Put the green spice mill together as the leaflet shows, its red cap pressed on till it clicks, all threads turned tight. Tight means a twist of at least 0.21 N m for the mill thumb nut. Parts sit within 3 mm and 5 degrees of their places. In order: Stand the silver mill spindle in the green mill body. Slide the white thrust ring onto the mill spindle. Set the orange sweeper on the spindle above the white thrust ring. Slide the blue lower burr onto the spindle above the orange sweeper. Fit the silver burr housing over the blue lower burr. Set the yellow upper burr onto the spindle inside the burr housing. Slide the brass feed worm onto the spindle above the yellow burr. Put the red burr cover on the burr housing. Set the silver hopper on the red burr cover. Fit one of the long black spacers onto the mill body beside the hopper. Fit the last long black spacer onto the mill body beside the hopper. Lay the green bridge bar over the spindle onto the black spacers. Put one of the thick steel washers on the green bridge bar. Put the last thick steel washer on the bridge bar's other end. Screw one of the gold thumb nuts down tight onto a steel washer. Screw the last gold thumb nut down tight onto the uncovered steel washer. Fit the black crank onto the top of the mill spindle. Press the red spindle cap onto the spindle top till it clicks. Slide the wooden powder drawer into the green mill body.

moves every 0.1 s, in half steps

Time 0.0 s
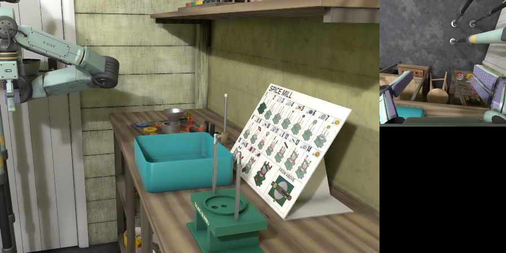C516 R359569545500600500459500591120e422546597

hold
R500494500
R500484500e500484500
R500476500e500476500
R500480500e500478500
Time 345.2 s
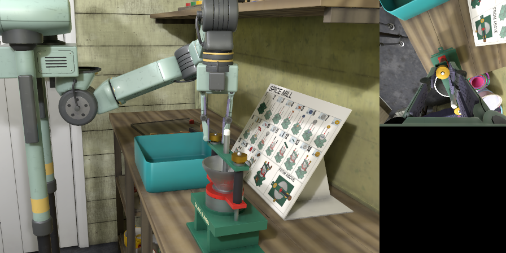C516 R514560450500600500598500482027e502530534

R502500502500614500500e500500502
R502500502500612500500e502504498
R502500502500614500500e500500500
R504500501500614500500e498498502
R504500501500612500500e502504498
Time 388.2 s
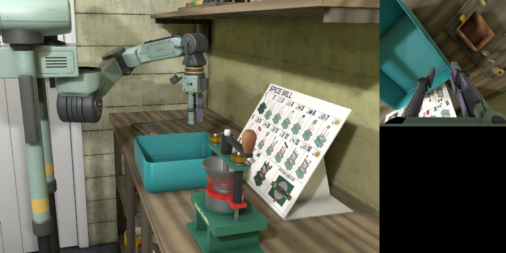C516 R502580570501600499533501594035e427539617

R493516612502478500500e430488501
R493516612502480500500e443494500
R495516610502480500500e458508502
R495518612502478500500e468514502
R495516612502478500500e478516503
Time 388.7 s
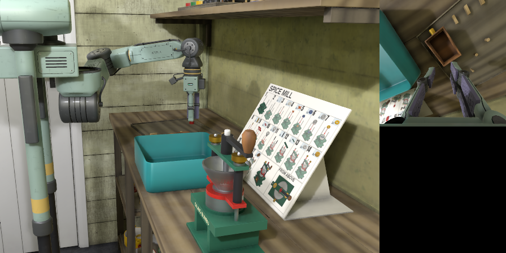C516 R501585599501600499514501599035e413540618

R495518614502478500500e482514502
R499518609502480500500e490510501
R499518613502478500500e498510502
R499516613502478500500e506512503
R499516611502478500500e515512504
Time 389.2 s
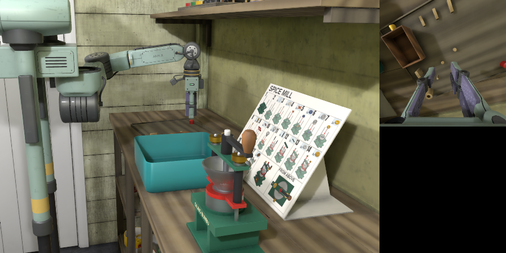C516 R500589629500600500494501600035e411543619

R499516609502480500500e519510504
R501516611502480500500e527506502
R503516613502478500500
R503516613502478500500
R503516609502480500500
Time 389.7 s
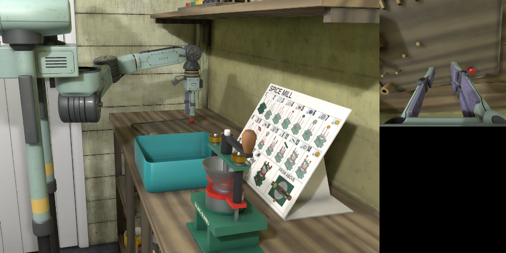C516 R499594659500600499475501597035e420547619

R504516602502480500500e564506497
R506514588502482500500
R507512564502488500500
R505512538502494500500
R505510520
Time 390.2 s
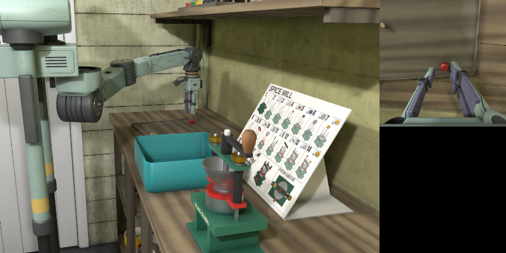C516 R499597679500600499462501593035e435549618

R505508507502498500500
R504506501
R502504500502500500500
hold
hold
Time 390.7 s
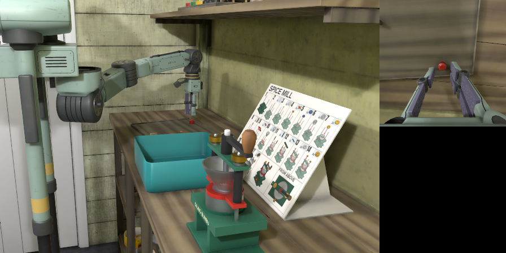C516 R500599680500600500462500592035e435550618

hold
hold
hold
R502514500500494500500
R504528499500488500500
R502538500500488500500
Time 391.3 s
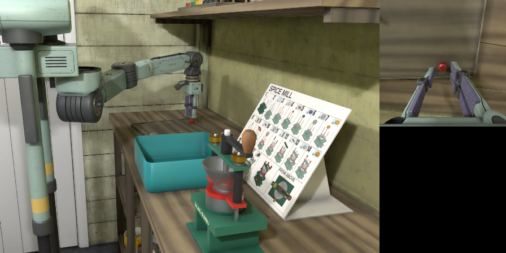C516 R501603680500600500457500590035e435551618

R502540500500490500500
R502530500
R502520500
R500510500
R498506500
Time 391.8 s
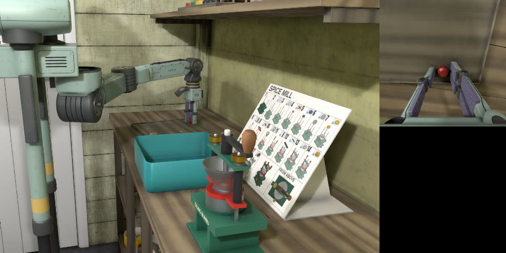C516 R501609680500600500454500589035e434555619

hold
hold
R500500500500500500476
hold
hold
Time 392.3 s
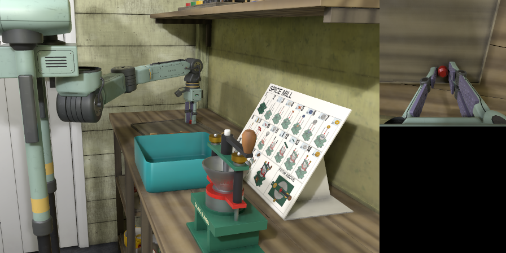C516 R501609680500600500454500589023e434555619

hold
hold
hold
hold
hold
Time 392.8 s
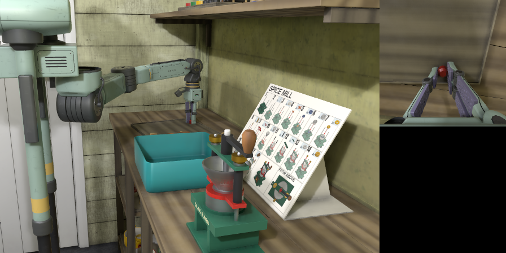C516 R501609680500600500454500589020e434555619

hold
hold
R500482498
R499464492e498476500
R494454473e472470502
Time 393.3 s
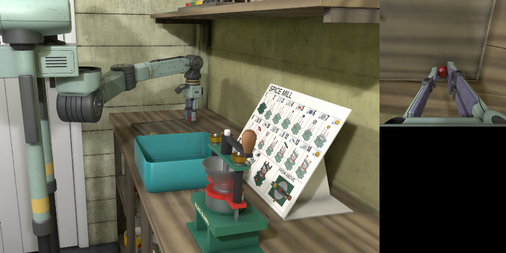C516 R501604679500600500454500589020e434553619

R491458451500502500500e448474503
R486466423498504500500e428480504
R483474403498504500500e422486503
R482480395498504500500e427486500
R481480392496506501500e437486496
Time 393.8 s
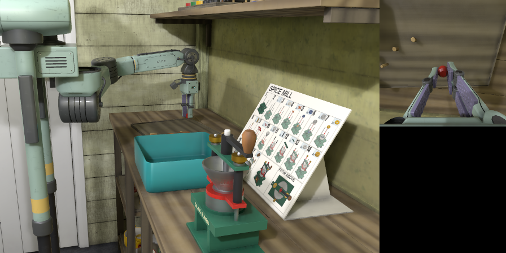C516 R496597656500600501457499590020e416547620

R483478387496506501500e443486494
R483476387498506500500e455488494
R485476389498506500500e463486493
R488476393e473486494
R489474390496504501500e479482493
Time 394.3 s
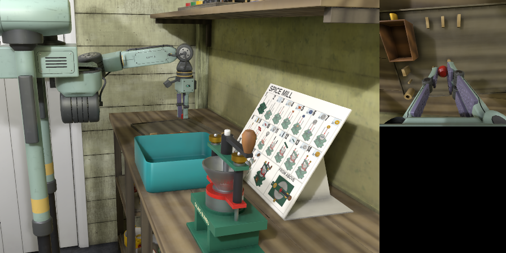C516 R492590628500600501461499592020e404543618

R491472388498506500500e487482494
R491472388498506500500e491478493
R493474392498506500500e499478494
R495474390498506500500e507478495
R497472389498506500500e518476496
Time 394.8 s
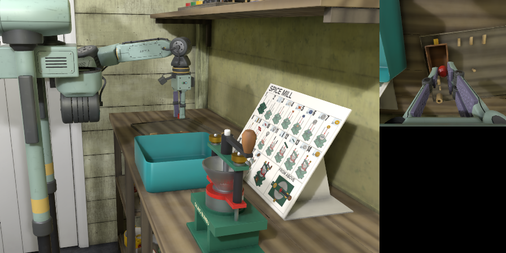C516 R490583599500600501466499594020e402537616

R499472389498506500500e524472495
R501474391498506500500e532472496
R503474391496506501500e540470495
R503472391498506500500e545464492
R505472390498506500500e553460487
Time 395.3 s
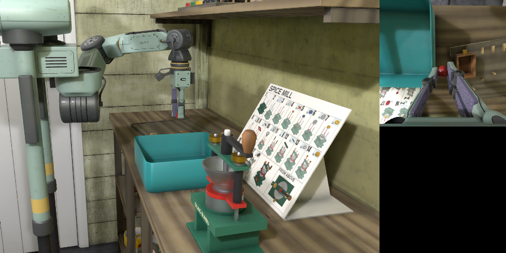C516 R490576571500600501471499596020e411529614

R507472388498506500500e570476493
R509472390498506500500e584490495
R510472392498506500500e587484488
R512472391498506500500e599490483
R513472389498506500500e612500479
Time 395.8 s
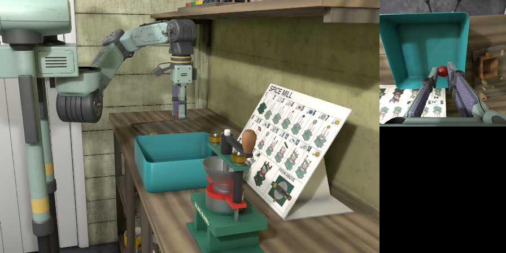C516 R492569542500600501476499597020e432523610

R516474391498506500500e615498466
R518474391498506500500e615494454
R518474393e608490445
R520472394498506498500e607494437
R522472392498506498500e603492426
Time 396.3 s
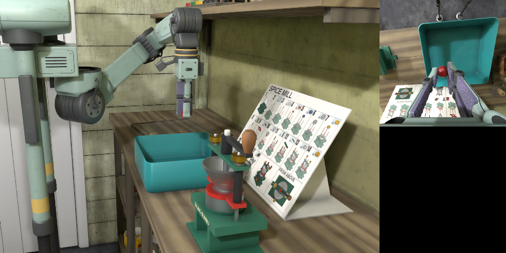C516 R497562514500600500481500598020e462521597

R524474392500506498500e600498418
R524474394500506500500e593498409
R526476396498506500500
R529474397498506498500
R529474399500506498500e559498401
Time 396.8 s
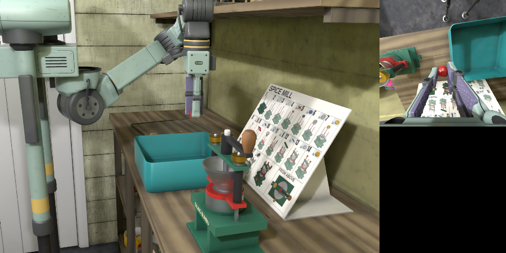C516 R504555486500600501486499599020e484518573

R531474399500506498500e557506397
R534476396498506500500e542496393
R537476398498504498500
R537476400498506498500
R541476400500506498500
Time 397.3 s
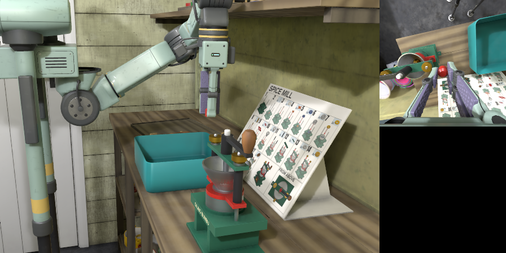C516 R513548459499600500492499600020e494517544

R543478399500506498500e505490390
R540478406500506498500
R537478414497506496500
R530488435
R522496457
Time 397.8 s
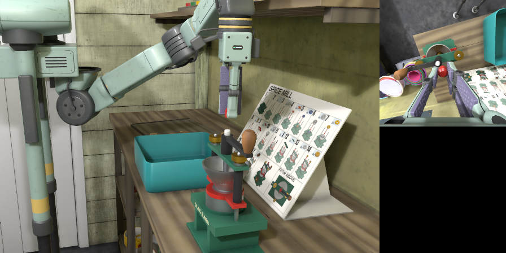C516 R521543437499600500495499600020e494516517

R513504478
R507508491
R504508499500502500500
hold
R500502500500500500500
